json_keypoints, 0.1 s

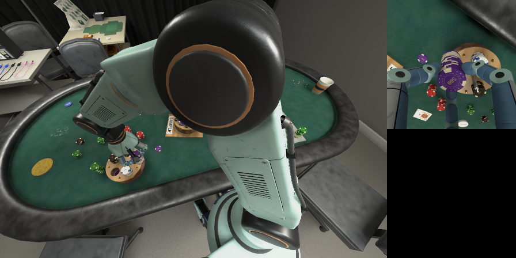R 341 307 966, 0 -1 -100, 17 99 -1, 33, tips 0 -24 145, 21 13 146, -22 13 146. Base. Camera 39 179 1477, 51 -25 -83, -44 -90 0
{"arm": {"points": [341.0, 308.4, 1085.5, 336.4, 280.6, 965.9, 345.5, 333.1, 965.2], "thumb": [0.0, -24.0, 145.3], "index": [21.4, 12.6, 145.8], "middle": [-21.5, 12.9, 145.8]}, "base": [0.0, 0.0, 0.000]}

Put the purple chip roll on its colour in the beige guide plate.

{"arm": {"points": [353.5, 362.3, 1088.5, 351.9, 341.9, 968.7, 353.5, 380.4, 968.3], "thumb": [0.0, 3.8, 129.7], "index": [-14.3, -8.3, 118.3], "middle": [15.3, -7.3, 118.7]}, "base": [0.1, -0.1, 0.000]}
